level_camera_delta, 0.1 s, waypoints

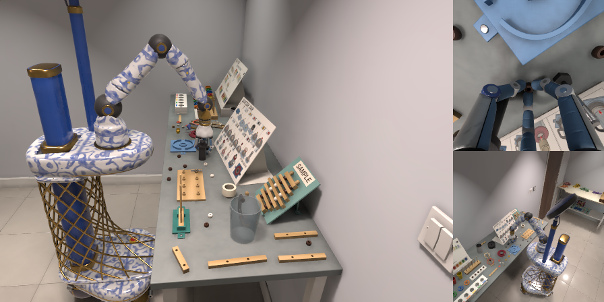R -78 686 1348, 0 100 0, 84 0 55, 12, tips 0 -14 146, 12 7 146, -13 7 146. Base. Camera 701, 2 45 89, 100 -5 0

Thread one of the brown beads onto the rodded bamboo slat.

R500502501500500499488t500507497i490494495m509495495 B500500500
